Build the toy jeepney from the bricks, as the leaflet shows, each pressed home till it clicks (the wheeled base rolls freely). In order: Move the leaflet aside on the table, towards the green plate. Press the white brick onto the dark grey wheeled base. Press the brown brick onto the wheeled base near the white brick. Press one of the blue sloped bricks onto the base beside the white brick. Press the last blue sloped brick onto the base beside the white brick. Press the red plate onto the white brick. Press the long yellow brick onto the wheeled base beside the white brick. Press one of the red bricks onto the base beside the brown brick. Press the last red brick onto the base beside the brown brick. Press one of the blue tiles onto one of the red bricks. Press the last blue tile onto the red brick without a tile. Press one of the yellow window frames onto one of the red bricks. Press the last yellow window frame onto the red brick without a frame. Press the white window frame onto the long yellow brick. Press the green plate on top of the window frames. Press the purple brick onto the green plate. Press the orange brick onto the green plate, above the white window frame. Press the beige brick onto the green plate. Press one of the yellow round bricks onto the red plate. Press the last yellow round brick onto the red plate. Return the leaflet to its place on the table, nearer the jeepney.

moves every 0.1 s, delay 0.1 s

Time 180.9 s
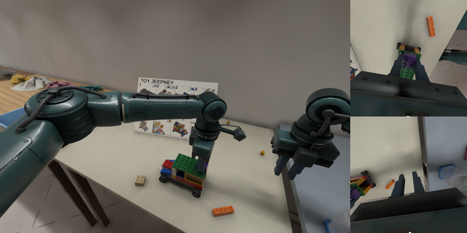C532 R575591310500600500591500459022e630545259 L520599324501600500459500409030e449536302

L500502500e501499500
L500505500e501500500
L500509500e500502500
L500514500
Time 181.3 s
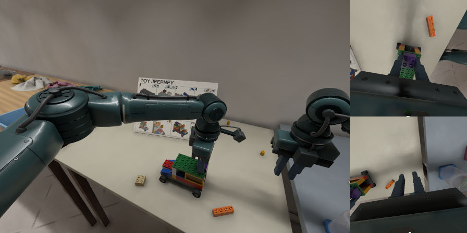C532 R575591310500600500591500459022e630545259 L520600325501600500459500409030e449536302

L500512500
hold
L499506501
L499501501
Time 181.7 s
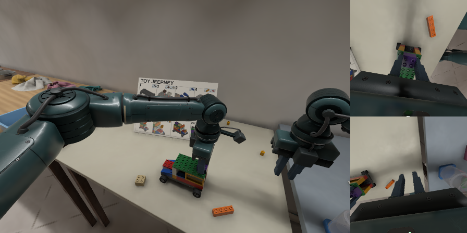C532 R575591310500600500591500459022e630545259 L520601325501600500459500409030e450537302

L499500500
L500500500
hold
hold
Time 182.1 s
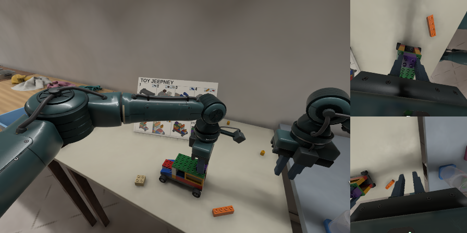C532 R575591310500600500591500459022e630545259 L520600324500600500459500409030e449536302

L500500500500500499510
L500500500500500499507
hold
hold
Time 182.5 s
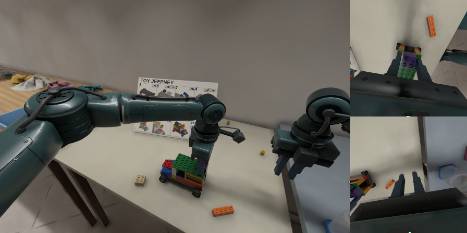C532 R575591310500600500591500459022e630545259 L520601324501600500459500409037e449537302

hold
hold
L500481500
L502468498500499501500
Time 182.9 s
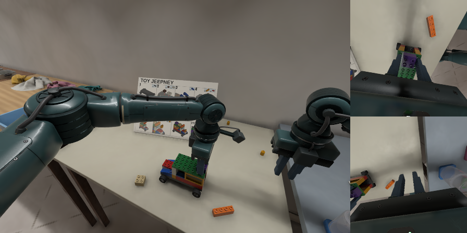C532 R575591309500600500591500459022e630545259 L520598324501600499459500409037e449535302

L510486484500489501500e508487497
L519518469499478501497
L524534461499473500500
L524535460500472500500
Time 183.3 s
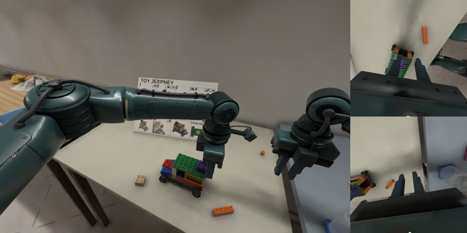C532 R575591310500600500591500459022e630545259 L527599314501600500484500401034e454534301

L524537460499474500500
L523532463499478500500
L514520477500487500500e518505496
L505507491500495500500
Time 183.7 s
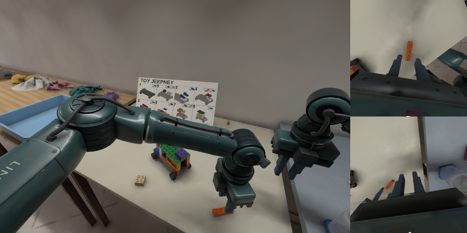C532 R575591310500600500591500459022e630545259 L536613300500600500514500401034e463539300

hold
hold
hold
hold
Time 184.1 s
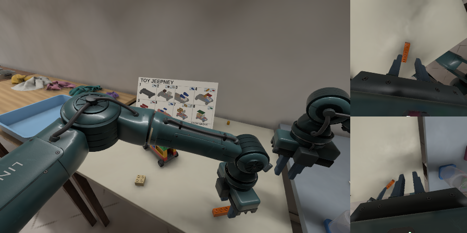C532 R575591310500600500591500459022e630544259 L536612300500600500515500401034e463538299

hold
hold
hold
hold
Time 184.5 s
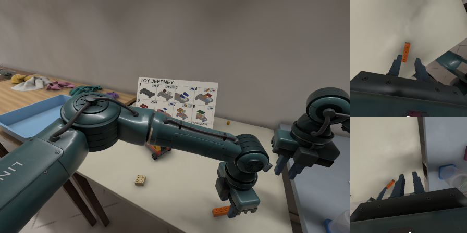C532 R575591310500600500591500459022e630544259 L536612300500600500515500401034e463538299

hold
L499511505500499500500
L498522509
L499527507500499500500
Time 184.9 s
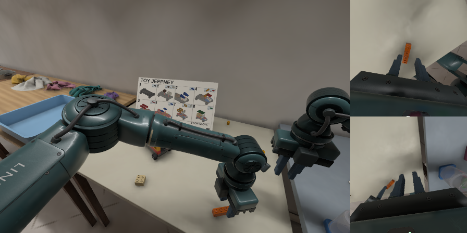C532 R575591310500600500591500459022e630544259 L536617302500600500516500401034e464541300

L500524502
L500516500
L500508500
hold
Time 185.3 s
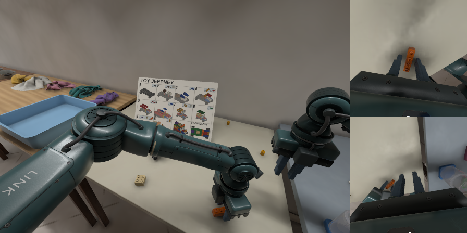C532 R575591310500600500591500459022e630545259 L535624302500600500516500401034e464545300

hold
L500500500500500500466
hold
hold
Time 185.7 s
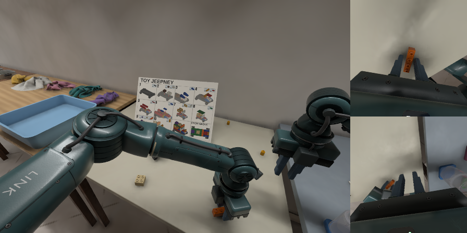C532 R575591310500600500591500459022e630544259 L535624302500600500516500401020e464546300

hold
hold
hold
hold
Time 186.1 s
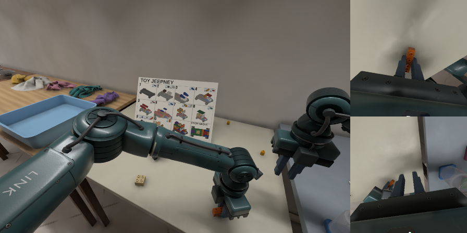C532 R575591310500600500591500459022e630544259 L535624302500600500516500401014e464546300

hold
L500478500500493500500
L499457501500486500500e495472500
L494448505500482500500
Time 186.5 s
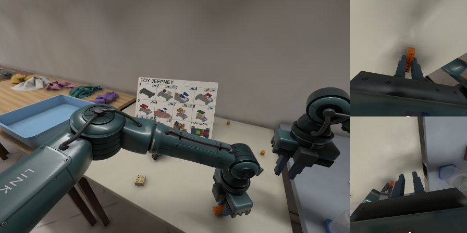C532 R575591310500600500591500459022e630544259 L535616302501600500526500403014e463540300

L488451510500481500500
L480458518500480500500
L473465524500480501500
L468472529499479500500
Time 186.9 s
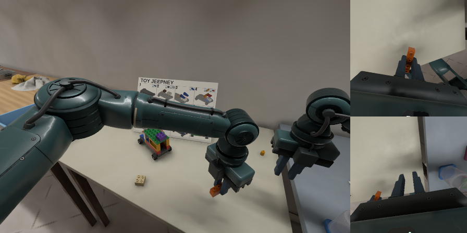C532 R575591310500600500591500459022e630545259 L527597309500600501553500415014e454530300

L466476531500479500500e470485500
L464480532500480500500e471487499
L464482533500480501500e472491498
L462487535500480500500e474494498
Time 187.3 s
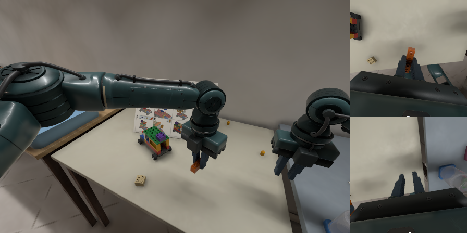C532 R575591310500600500591500459022e630545259 L512588322500600500576500435014e441525300

L464494533500480500500
L473514524500482500500
L484532515500484501500
L493527507501491501500
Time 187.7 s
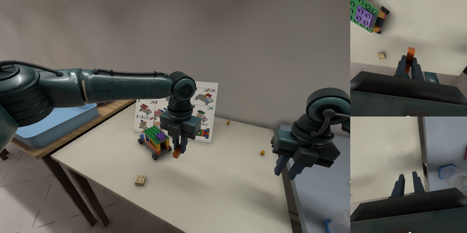C532 R575591310500600500591500459022e630545259 L501593333500600500590500457014e434528300

L498510502501497500500
hold
hold
L495490508500506500500
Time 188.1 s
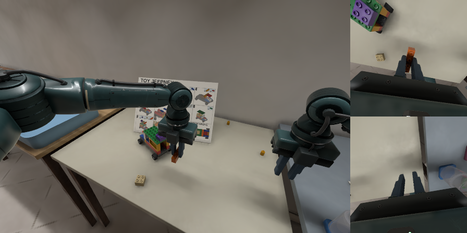C532 R575591310500600500591500459022e630545259 L500595333500600501592501460014e433529300

L489480516500513500500
L485475519500515500500
L486478517500514500500
L492486511500509500500
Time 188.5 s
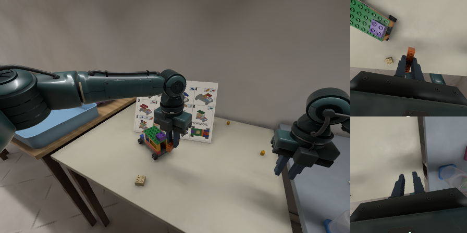C532 R575591310500600500591500459022e630545259 L494586340500600501582500443014e431527300

hold
L500500500
hold
B501501500
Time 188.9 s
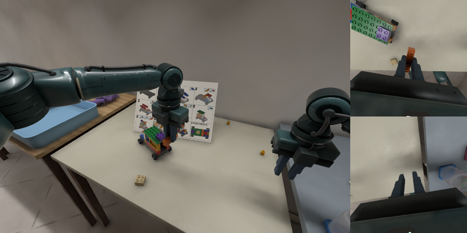C532 R575591310500600500591500459022e630545259 L494585341500600501580500441014e431527300

B508505500
B520511500
B534519500
B544525500
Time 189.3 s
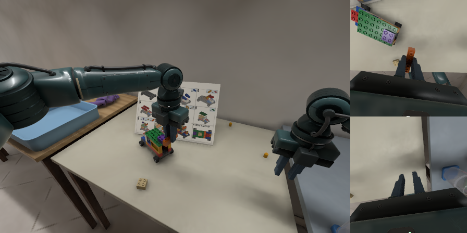C532 R575591310500600500591500459022e629545259 L494585341500600501580501441014e431527300

B549527500
B547526500
B540522500
B528516500
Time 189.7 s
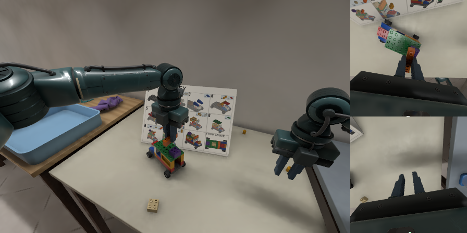C532 R575591309500600500591499459022e630544259 L494586341500600500580500441014e431527299

B514508500
hold
hold
hold
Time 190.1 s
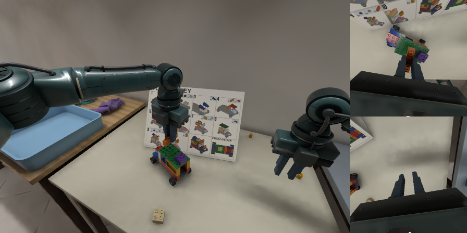C532 R575591310500600500591500459022e630545259 L494585341500600501580500441014e431527300

hold
hold
hold
L494510508500506500500
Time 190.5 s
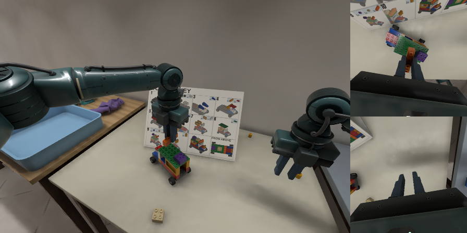C532 R575591310500600500591500459022e630545259 L494585341500600501580500441014e431527300

L488519516500513500500
L486524519500515500500
L487522518501514500500
L492514511501508500500
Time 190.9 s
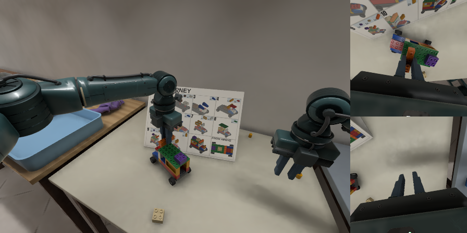C532 R575591310500600500591500459022e630545259 L489594348500600501567500426014e430533301

hold
hold
L500500500
hold
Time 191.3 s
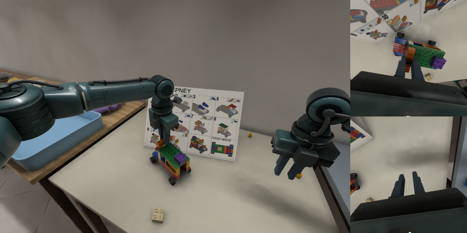C532 R575591310500600500591500459022e630545259 L488595349500600501566501425014e430534301

L501506501
L502511501500501501500
L501510500
L500505500
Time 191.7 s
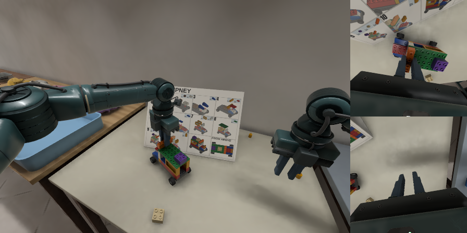C532 R575591310500600500591500459022e630545259 L488599349499600501565501424014e431536301

hold
hold
hold
hold
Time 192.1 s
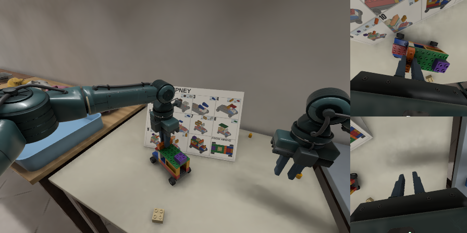C532 R575591310500600500591500459022e630545259 L488599349499600501565501424014e431536301

hold
L501500499
hold
hold
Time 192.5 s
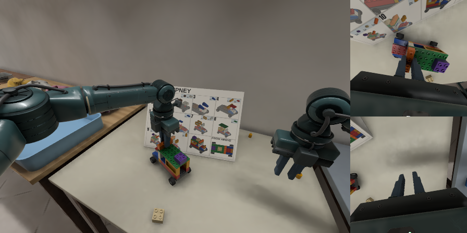C532 R575591310500600500591500459022e630545259 L488599349499600501565501424014e431536301

hold
L500500500500499500500
hold
L500502500
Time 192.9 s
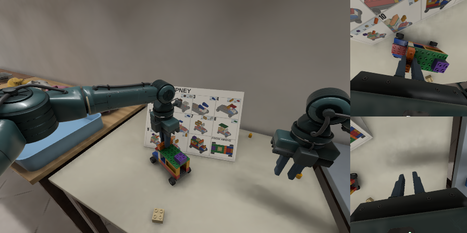C532 R575591310500600500591500459022e630545259 L488599349499600501566501425014e431536301

L500505500
L500510500
L500514500
L500516500e501504501
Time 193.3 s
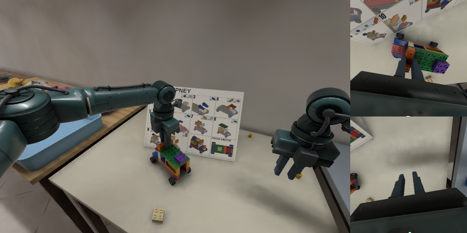C532 R575591310500600500591500459022e630545260 L488600350499600501566502425014e431537302

L500515500
L500506500
L500501500
L499500501
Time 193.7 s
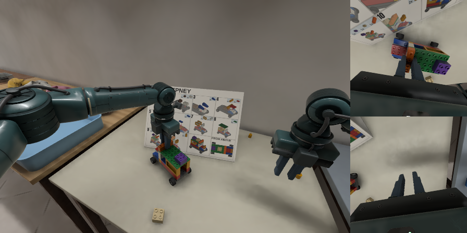C532 R575592310500600500591500459022e630545259 L488601349499600501566501425014e431536302

hold
hold
hold
hold
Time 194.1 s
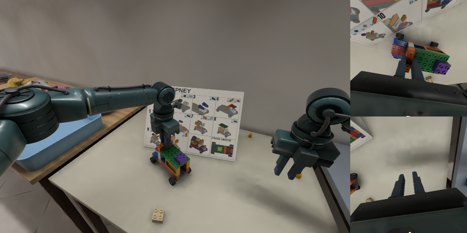C532 R575591310500600500591500459022e630545259 L488601349499600501566501425014e431536302

hold
L500500500500500500510
L500500500500500500507
hold
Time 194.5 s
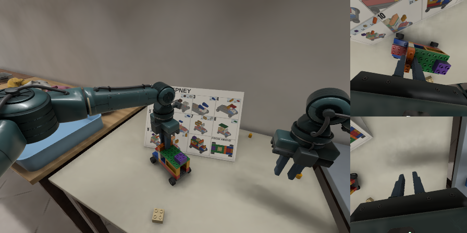C532 R575591310500600500591500459022e630545259 L488601349499600501566501425021e431536302

hold
hold
hold
L501498499
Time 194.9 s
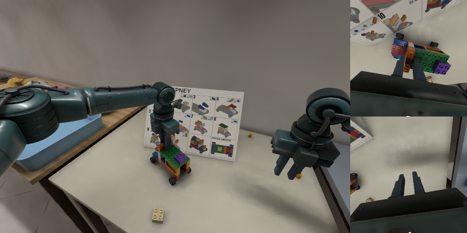C532 R575591310500600500591500459022e630545259 L488601349499600501566501425021e431536302

L502497498
L504498495
L506499493
L509500490
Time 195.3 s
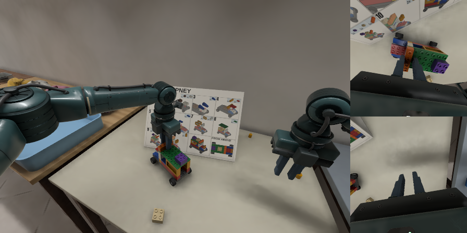C532 R575591310500600500591500459022e630545259 L490600347499600501566501425021e431536301

L512500486
L516500481
L519500477
L523500473
